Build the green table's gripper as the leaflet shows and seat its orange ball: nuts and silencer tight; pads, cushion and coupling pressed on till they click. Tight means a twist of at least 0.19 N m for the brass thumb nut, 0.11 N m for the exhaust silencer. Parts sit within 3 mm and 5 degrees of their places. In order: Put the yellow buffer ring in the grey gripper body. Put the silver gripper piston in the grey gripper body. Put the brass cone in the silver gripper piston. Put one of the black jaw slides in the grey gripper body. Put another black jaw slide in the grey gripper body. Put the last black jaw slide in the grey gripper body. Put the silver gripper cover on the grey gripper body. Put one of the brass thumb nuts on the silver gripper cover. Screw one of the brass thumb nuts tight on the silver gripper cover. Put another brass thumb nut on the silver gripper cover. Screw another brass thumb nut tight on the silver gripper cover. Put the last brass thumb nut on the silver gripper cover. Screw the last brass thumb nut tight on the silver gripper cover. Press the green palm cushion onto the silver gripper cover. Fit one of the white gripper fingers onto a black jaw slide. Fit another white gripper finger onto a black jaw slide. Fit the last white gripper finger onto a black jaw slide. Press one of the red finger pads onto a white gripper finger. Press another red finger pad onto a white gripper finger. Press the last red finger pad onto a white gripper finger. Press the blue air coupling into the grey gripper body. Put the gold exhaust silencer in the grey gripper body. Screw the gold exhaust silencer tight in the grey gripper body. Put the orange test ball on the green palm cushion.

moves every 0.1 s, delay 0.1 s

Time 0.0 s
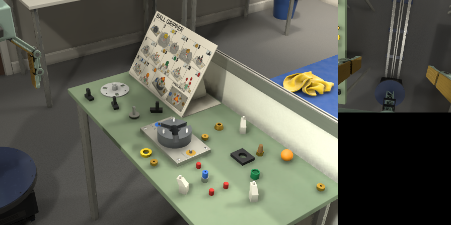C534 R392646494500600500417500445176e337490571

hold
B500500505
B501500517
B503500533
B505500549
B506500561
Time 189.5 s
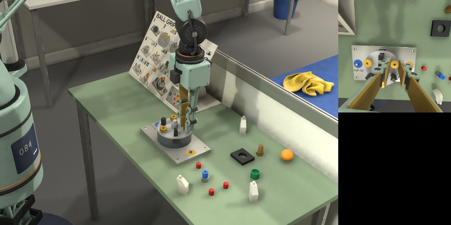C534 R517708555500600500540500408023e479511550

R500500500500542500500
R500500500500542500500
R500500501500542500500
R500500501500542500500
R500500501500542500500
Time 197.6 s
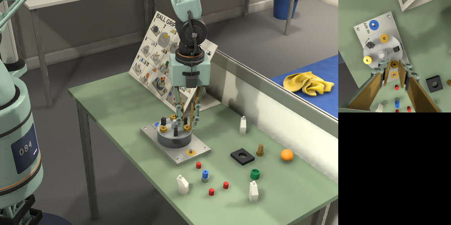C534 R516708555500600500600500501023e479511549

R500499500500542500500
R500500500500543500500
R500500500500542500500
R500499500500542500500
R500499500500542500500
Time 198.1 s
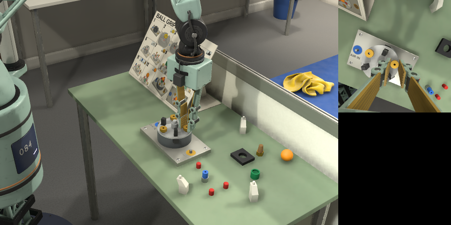C534 R517708555500600500572500430023e479511549

R500499500500542500500
R500499500500542500500
R500500500500542500500
R500500501500542500500
R500500501500542500500
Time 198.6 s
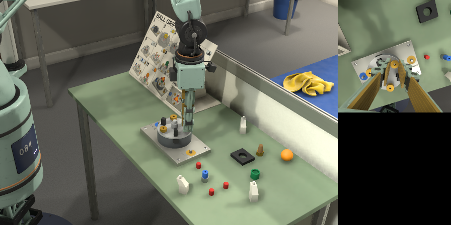C534 R517708555500600500502500400023e479511549

R500500501500542500500
R500500500500542500500
R500499500500543500500
R500499501500543500500
R500500501500542500500
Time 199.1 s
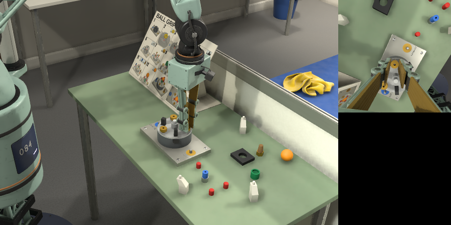C534 R517708555500600500431500428023e479511550

R500500501500541500500
R500500501501542500500
R500499501501542500500
R500499500500542499500
R500500500500542499500
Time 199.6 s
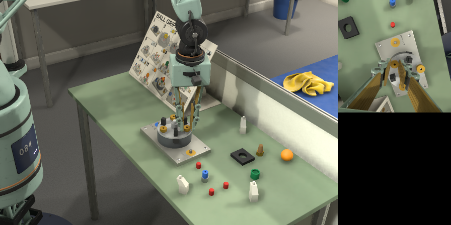C534 R517708555499600500400499496023e479512549

R500500501500542500500
R500500501502542500500
R500500501500542500500
R500500500500542500500
R500500501500542500500
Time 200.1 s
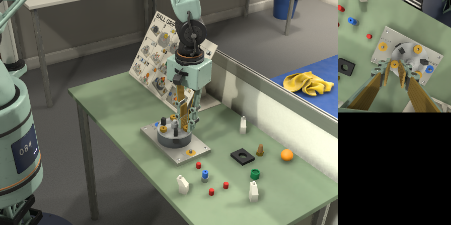C534 R516708555500600500426500568023e479512549

R500500501501533499510
R500500501500516500506
hold
hold
hold
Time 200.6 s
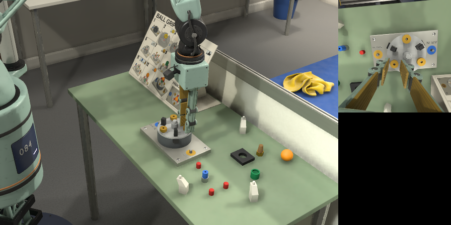C534 R516708555500600500464500593032e479512550

R500500500500500500500
R500500500500491500500
R500500500500475500500
R500500500500463500500
R500500500500458500500
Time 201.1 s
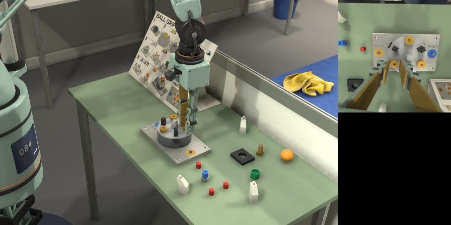C534 R516708555500600500449500586029e479512550

R500500500500458500500
R500500500500459500500
R500500500500459500500
R500500500500458500500
R500499500500458500500
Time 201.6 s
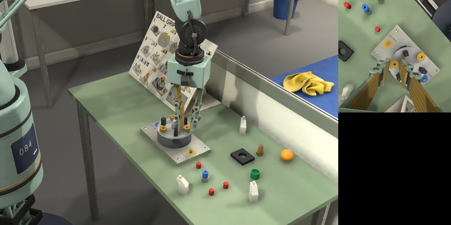C534 R516708555500600500404500527029e479512550

R500499500500459500500
R500500500500459500500
R500501500500459500500
R500500500500459500500
R500500500500459500500
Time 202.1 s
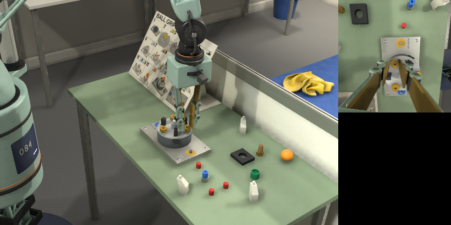C534 R516708555500600500412500453029e479511550

R500500500500459500500
R500500500500459500500
R500500499500458500500
R500500500500458500500
R500500500500459500500
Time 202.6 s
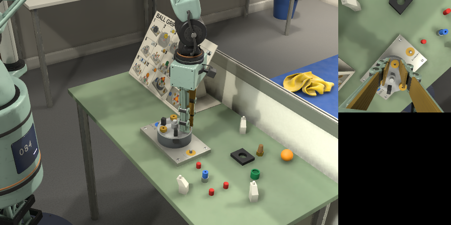C534 R516708555500600500469500405029e479511549

R500500500500459500500
R500500500500459500500
R500500500500459500500
R500500500499461500500
R500500500499475500500
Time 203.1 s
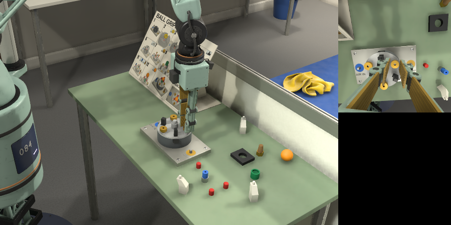C534 R516708555500600500543500410029e479511549

hold
hold
R500500500500501500484
hold
hold
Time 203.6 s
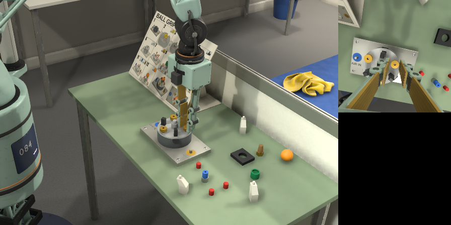C534 R516708555500600500562500422030e479511550

hold
R500500500
hold
hold
hold
R500500500501517500500
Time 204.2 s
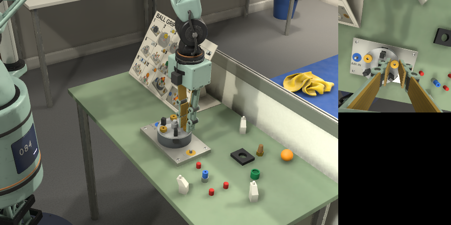C534 R517708555500600500562500421024e479512550

R500500500501534500500
R500500500500541500500
R500500501500541501500
R500500501500541500500
R500500500500541499500
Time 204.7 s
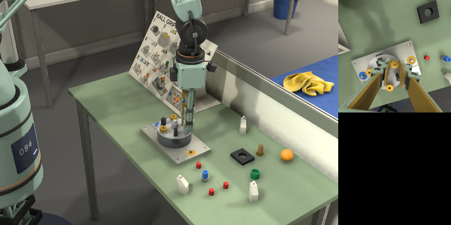C534 R517708555499600500505500400024e479512550

R500500500500542500500
R500500500501542501500
R500500501501541500500
R500500500499541498500
R500500500499541499500
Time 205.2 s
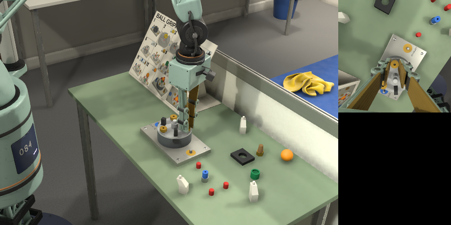C534 R517708555500600499434500425024e479512549

R500500501503541501500
R500500501503535501500
R500500500499524499500
R500500500498516499500
R500500501501513500500
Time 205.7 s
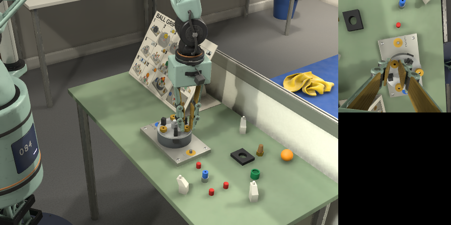C534 R516708555500600498403500476024e479512550

R500500501503514500500
R500500500501514500500
R500500500499497500500
hold
hold
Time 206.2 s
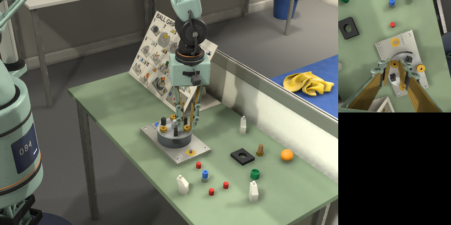C534 R516708555500600500401500486024e479512550

hold
hold
R500500501499516500500
R500500501502533500500
R500500501502542500500
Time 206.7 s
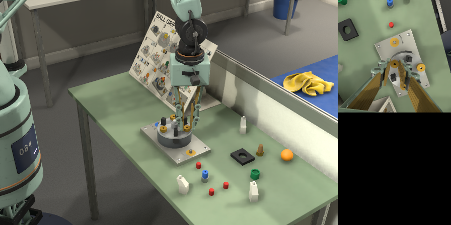C534 R516708555500600500400500500024e479512550

R500500500500543500500
R499500500499542501500
R499500500500528501500
R499500501500512500510
R499500501500503500506
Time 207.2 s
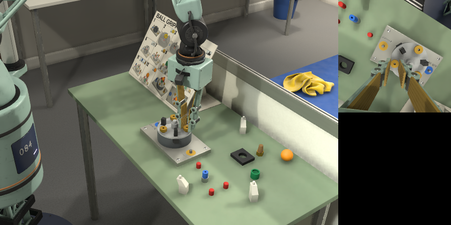C534 R517708555499600501420499559023e479512549

R499500500500501500500
hold
hold
hold
R500491501499500501500
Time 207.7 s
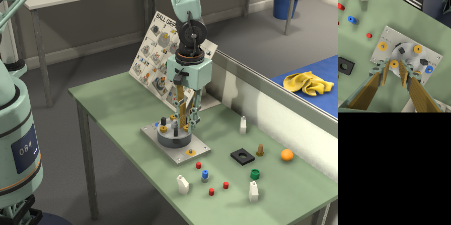C534 R516708555500600501420499561030e479512549

R501482500499499501514
R508480494499497501500
R518486486499492501500
R529493478500483501500
R536496472500475500500
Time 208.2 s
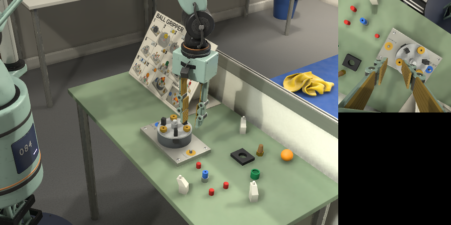C534 R522701552498600499415499553044e476508547

R539499470500470500500
R537500472499468500500
R534500473499467499500
R532501475499467498500
R532503475499467498500
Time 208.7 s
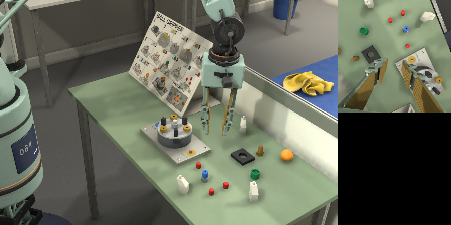C534 R540700537498600499400498500044e482513537

R532503476499467499500
R532503475499466499500
R532506475499467499500
R533510474499467498500
R534515474500468498500
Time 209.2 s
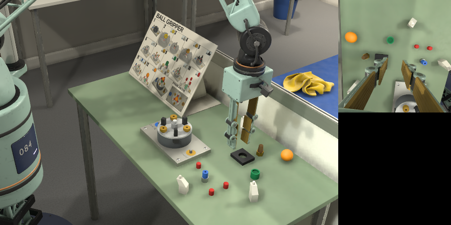C534 R557702524498600499419498442044e489521529

R530523477500471499500
R523529482499476499500
R514529489499485498500
R506522495499493497500
R501512499
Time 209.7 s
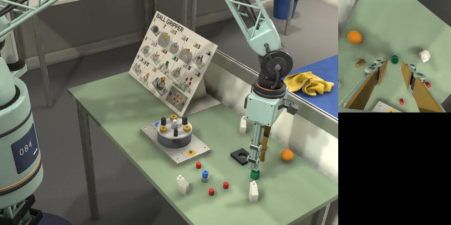C534 R570714515498600499450498414044e499535522

hold
R499500501500500499500
hold
hold
R500507499
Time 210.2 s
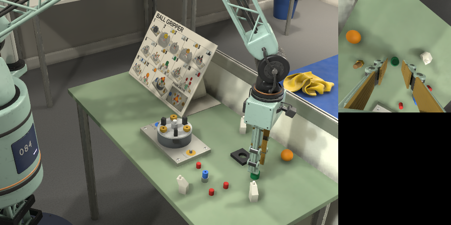C534 R570716515500600499451499413044e500536522

R500514499501501500500
R500517499
R500513499
R500507499
hold
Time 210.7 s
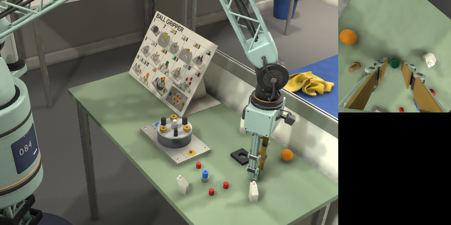C534 R570722515500600499450499414044e502541521

hold
R500499500500500500472
R500500500
hold
hold
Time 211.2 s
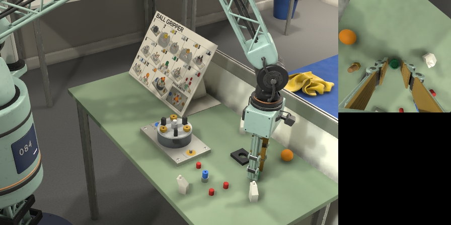C534 R570723514500600499450499414033e503541521

hold
hold
hold
hold
R500491501
R499480502
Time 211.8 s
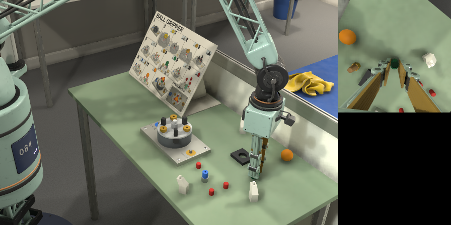C534 R569722514500600499450499414023e503541521

R494466505
R488460509
R476459517
R465464526
R457473532
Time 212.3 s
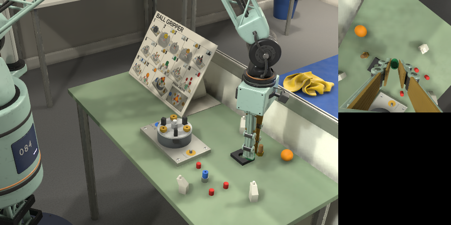C534 R562704520502600499450500414023e493527524

R453480534
R451487536
R450491537
R450494537
R450496537
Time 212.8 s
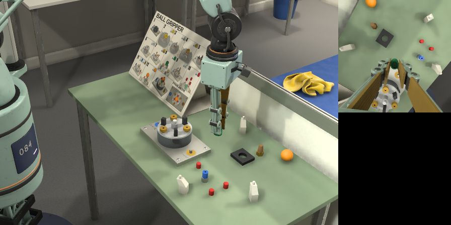C534 R538696538502600498450500414023e479510536

R450498536
R450500535
R455503532
R462505528
R473509520
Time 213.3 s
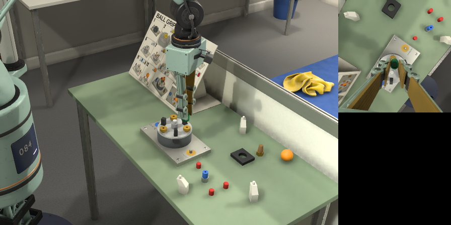C534 R513695556502600498450500414023e468501549

R482510513
R492508506
hold
hold
hold
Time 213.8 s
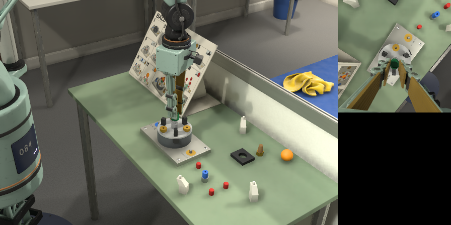C534 R506698560500600499450499413025e468502553

R499501500
R499503499
R499505499
R500505500
R500505500
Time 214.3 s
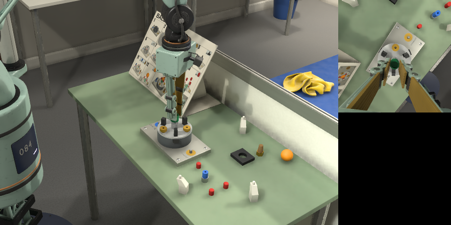C534 R506700560500600499450499413026e469503553

R500505500
R500506500
R500506500
R500505500
R500506500
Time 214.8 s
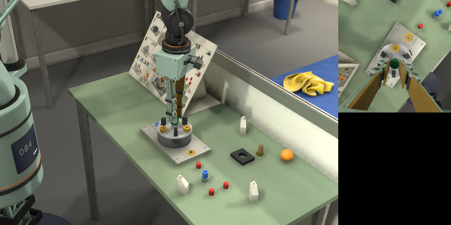C534 R506702560500600500450500413026e471505554

R499508500
R500509500
hold
hold
R500500500
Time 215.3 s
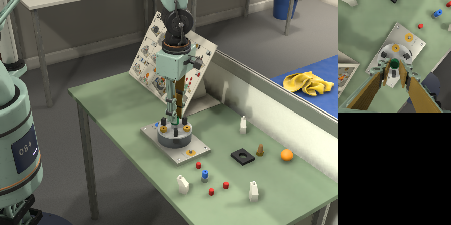C534 R506702560500600500450500414026e472505554

hold
hold
hold
hold
hold
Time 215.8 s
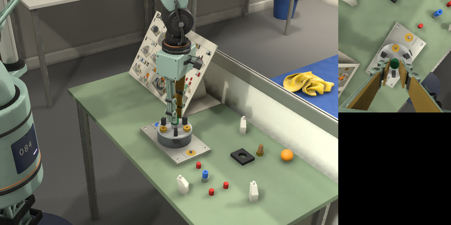C534 R506702560500600500450500414026e471505554

hold
hold
R500500500500500500510
R500500500500500500509
hold
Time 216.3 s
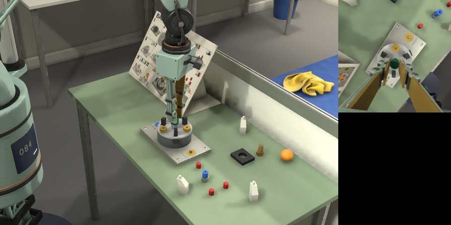C534 R506702560500600500450500413030e471505554

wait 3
R500500500
hold
hold
R500495500
R500489498
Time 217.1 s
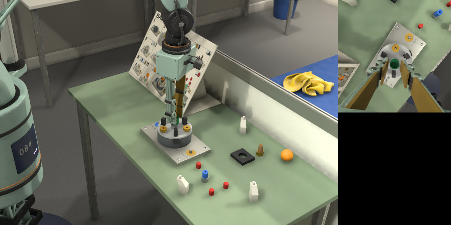C534 R506702560500600500450500414036e472505553

R500482489500499500500
R502478478
R503483462500499500500
R504492450500498500500
R505501443499498501500
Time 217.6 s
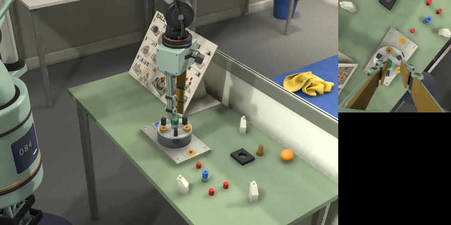C534 R507694551500600500451500413036e465499546

R506504441499497501500
R506507441499497500500
R505509440498498500500
R505511441498498500500
R505513444498498500500
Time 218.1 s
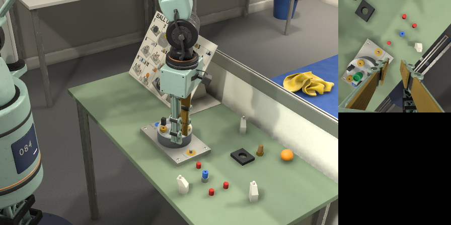C534 R510696518500600501456501410036e469502519

R504518451497498500500
R504521461497498499500
R503521475
R501518487
R500511497
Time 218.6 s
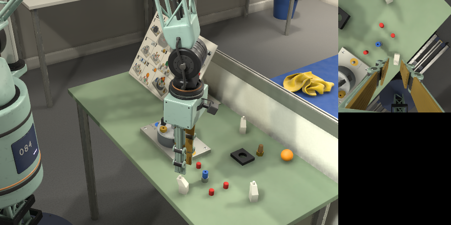C534 R512705498500600501459501409036e474509506

hold
hold
hold
R500509500
R500517500500501500500
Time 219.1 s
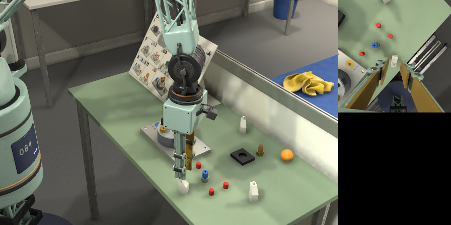C534 R512707497500600500458500409036e476510506

R501525500
R500526500500501500500
R500523500
R500518500
R500509500
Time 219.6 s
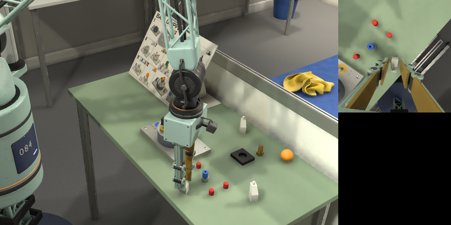C534 R512719497500600500457500410036e485520504

hold
hold
R500499500500500500473
hold
hold
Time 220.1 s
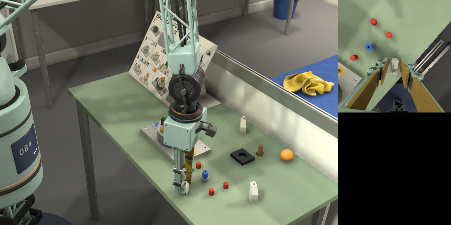C534 R512721497500600500457500410036e486521504

hold
hold
hold
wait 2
R500491500500499500500
R500480502500498500500
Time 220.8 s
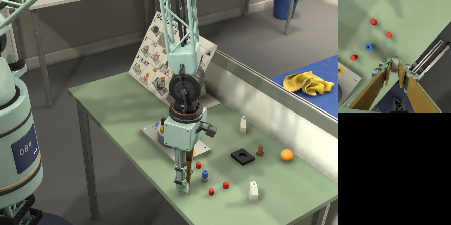C534 R512721497500600500457500410019e486521504

R500468506500494500500
R500462513500490500500
R500459525500485501500
R501461538500482501500
R503468548500479501500
